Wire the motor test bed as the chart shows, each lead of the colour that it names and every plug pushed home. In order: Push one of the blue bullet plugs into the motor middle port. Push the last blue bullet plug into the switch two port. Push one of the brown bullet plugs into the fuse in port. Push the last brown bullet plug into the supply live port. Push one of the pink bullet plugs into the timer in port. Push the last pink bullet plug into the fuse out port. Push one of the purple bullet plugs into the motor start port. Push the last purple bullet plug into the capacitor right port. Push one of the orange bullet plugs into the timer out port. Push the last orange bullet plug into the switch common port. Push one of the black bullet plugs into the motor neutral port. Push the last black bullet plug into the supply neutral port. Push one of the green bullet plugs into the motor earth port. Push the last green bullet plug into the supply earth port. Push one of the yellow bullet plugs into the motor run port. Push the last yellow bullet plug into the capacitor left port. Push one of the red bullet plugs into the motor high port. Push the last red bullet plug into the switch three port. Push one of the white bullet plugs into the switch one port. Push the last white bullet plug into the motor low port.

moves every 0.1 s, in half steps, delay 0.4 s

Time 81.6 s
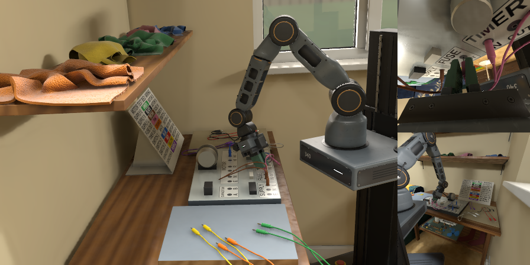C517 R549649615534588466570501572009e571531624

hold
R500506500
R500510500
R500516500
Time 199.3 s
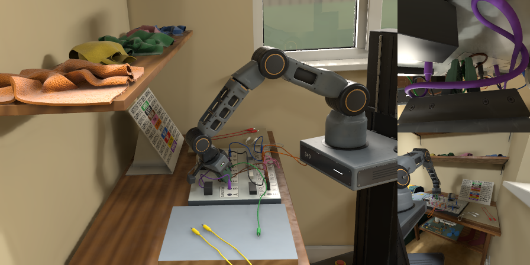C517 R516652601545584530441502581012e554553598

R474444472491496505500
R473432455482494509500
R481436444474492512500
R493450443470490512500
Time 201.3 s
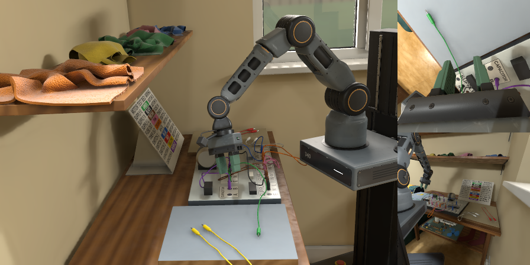C517 R517628556510592462415527545034e574529596

R527518444475490519500
R527520446475492519500
R528522447475492519500
R527522449477492520500
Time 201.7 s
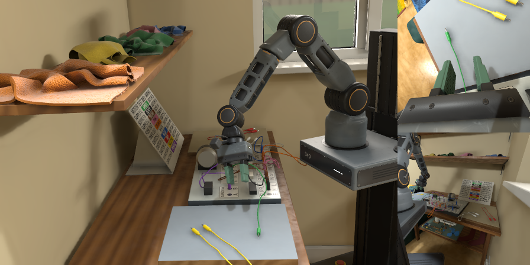C517 R522631544501582443408523532034e575529594

R530524448477492520500
R529528450477492520500
R524540461480494517500
R516548472486498515500
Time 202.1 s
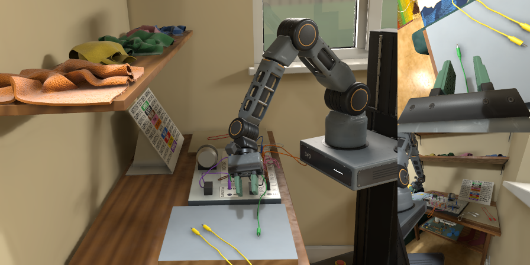C517 R527635532494571430404515522034e575532589

R509546487491500509500
R503534499496500504500
R500518504
hold
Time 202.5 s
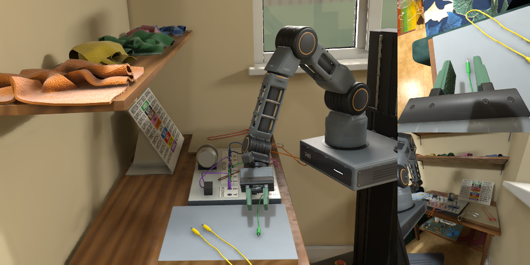C517 R533642522489558419401504516034e572538582

hold
hold
R496506498500500500483
R493514496
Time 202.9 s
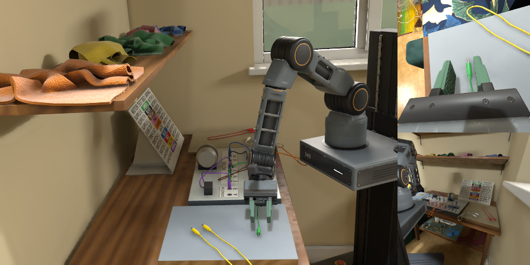C517 R534649521487554417401500516034e568544579

R490518497
R492518498500502500500
R496516498
R498516499
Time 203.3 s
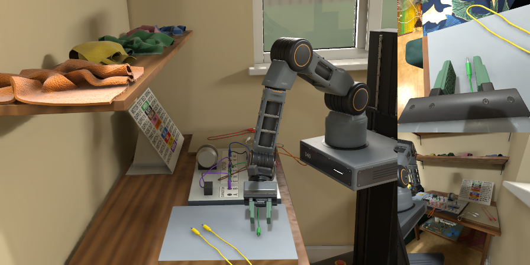C517 R533650520487554417401500516034e568544579

R500516500
R500512500
R500506500
hold
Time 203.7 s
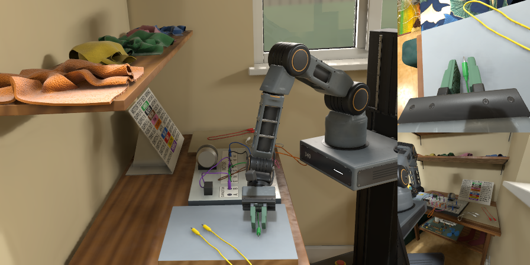C517 R532654520486554417401500516017e566548578

R502506501501500498483
hold
hold
hold
hold
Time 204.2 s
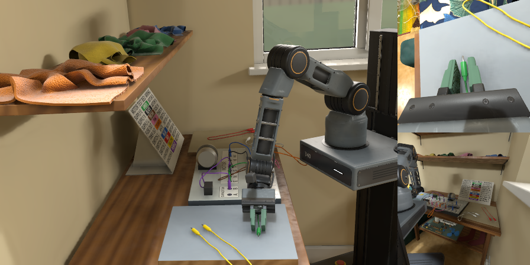C517 R532655520486554417401500516017e565549577

hold
hold
hold
R501488498
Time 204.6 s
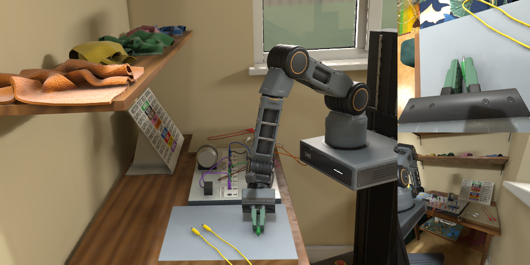C517 R532655520486554417401500516009e565549577

R502468496504500500500
R504448502513502506500
R509442509522502511500
R516454517529504514500
R518470522533504514500
R518482527535502515500
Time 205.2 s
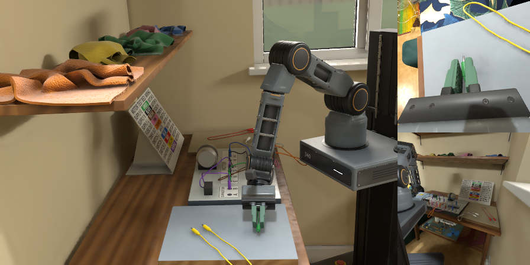C517 R532651520486556418401499517009e567547578

R519486529535502515500
R521488530534502512500
R519486529534500512500
R515486532535500511500
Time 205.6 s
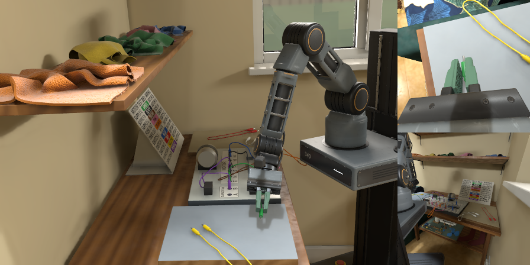C517 R535642523478570432403486518009e577534580

R516486535536500509500
R514484534536498509500
R514480534537498507500
R514478534536498504500
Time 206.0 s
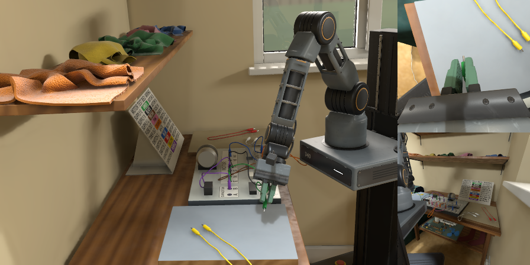C517 R539639530470582451405473513009e586527582

R514476536536496500500
R513476538538494496500
R511474537538496496500
R510474538537496494500
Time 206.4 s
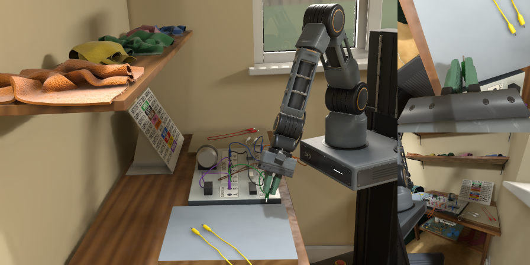C517 R542636537465590473406465505009e593522584

R510474538535494493500
R508478542536494491500
R507484544536496491500
R506492547535496488500
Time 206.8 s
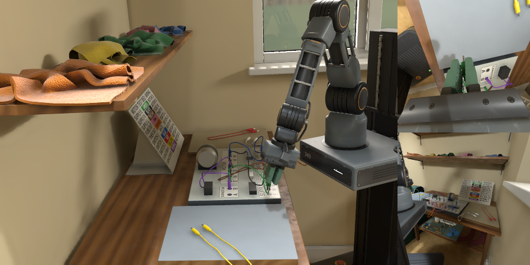C517 R545630544468595496406468493009e598519587

R506498550535494488500
R507504553536494486500
R508512551534496486500
R508526551533496487500
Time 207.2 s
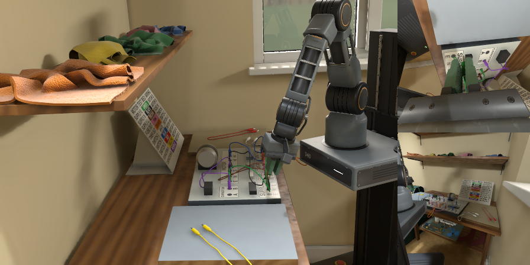C517 R547626553474595519404478482009e600518588

R506540546530496488500
R505558531522498491500
R502568514512498495500
R501558503
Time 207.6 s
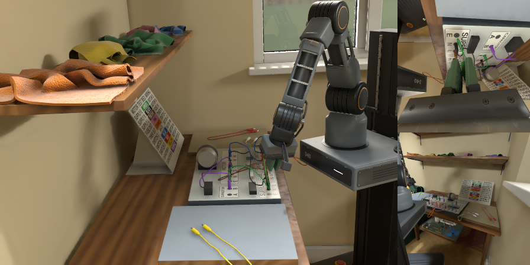C517 R549628564483590541403493475009e597520585

R501538498
R501520498
hold
hold
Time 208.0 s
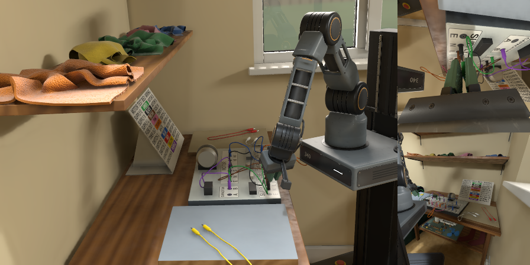C517 R550640570487584553404502473009e589527578

hold
R496510500501502503500
R494520499500502504500
R494522499500502504500
R498518499
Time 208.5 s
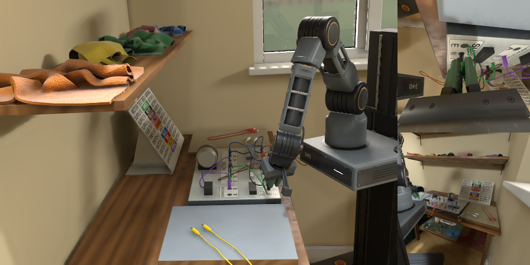C517 R550644569487584553404502472009e587530575

R500516500
R500514500
R500508500
R500504500
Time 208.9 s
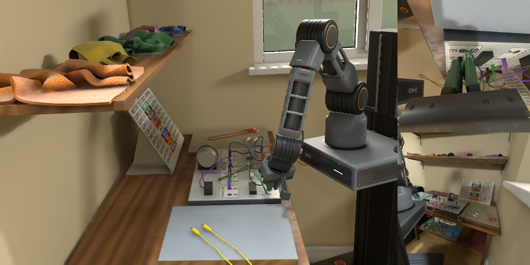C517 R549647569485584553404500474009e585532574

hold
hold
R500508500
R500516500
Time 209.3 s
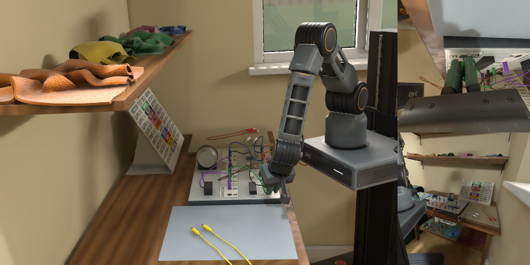C517 R549650569485583553403500474009e584534572

R500520500
R500520500
hold
hold
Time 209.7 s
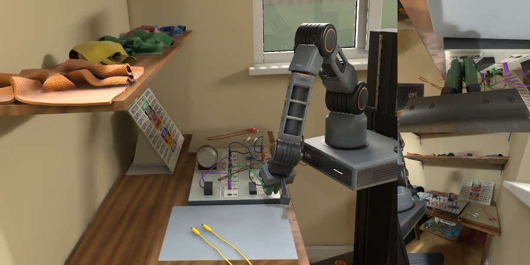C517 R549651569485583553403499474009e584534572

R500508500
hold
hold
R500504500
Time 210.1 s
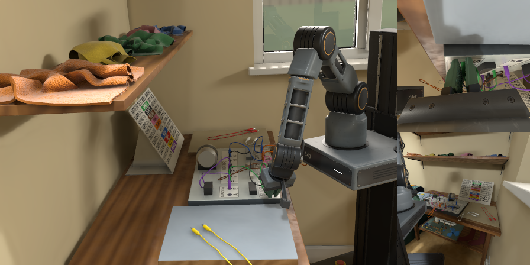C517 R549653569485583554404499474009e583536570

R500500500498500499510
R500498500498500499508
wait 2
R500498500
R502492496
R504482488
R504460473499490502500
